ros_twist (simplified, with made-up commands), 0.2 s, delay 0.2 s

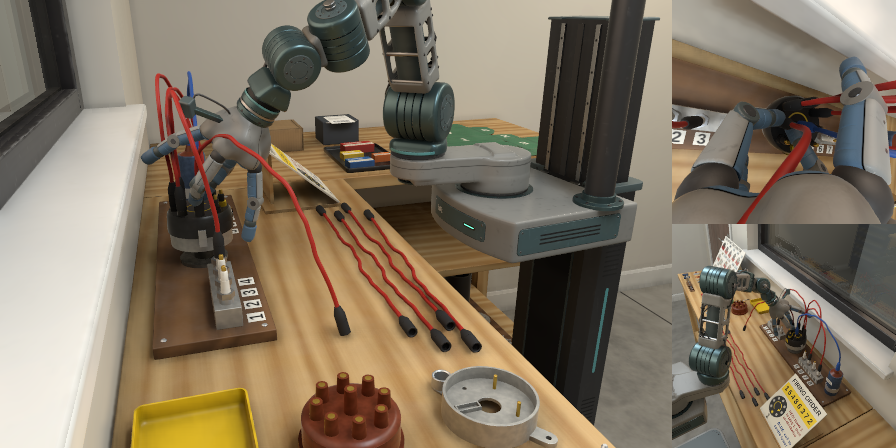R 664 79 1005, 52 -31 -80, -53 -85 -2, 7, tips 0 -11 155, 98 0 156, 0 16 157, -97 0 156. Base. Camera 755 963 1283, -32 -88 -36, -94 34 -2

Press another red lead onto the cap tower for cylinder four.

twist: {linear: {x: 0.003, y: 0.002, z: 0.004}, angular: {x: -0.02, y: -0.01, z: 0.00}}
gripper: {position: 0.008}
thumb: {thumb_x: 0.000, thumb_y: -0.131, thumb_z: 0.071}
index: {index_x: 0.063, index_y: 0.000, index_z: -0.037}
middle: {middle_x: 0.000, middle_y: 0.181, middle_z: 0.120}
ring: {ring_x: -0.077, ring_y: 0.000, ring_z: -0.048}
cmd_vel: {linear: {x: 0.000, y: 0.000}, angular: {z: 0.00}}
